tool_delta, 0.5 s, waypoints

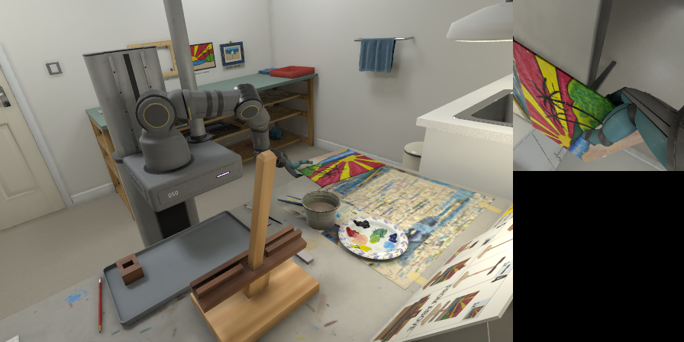R 174 551 1080, 99 -6 11, 6 100 2, 32, tips 13 17 105, 18 62 105, 4 62 105. Base. Camera 551, -4 45 89, 100 10 0

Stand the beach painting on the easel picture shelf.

R499500504500500500499t500501500i500501500m500500500 B500500500
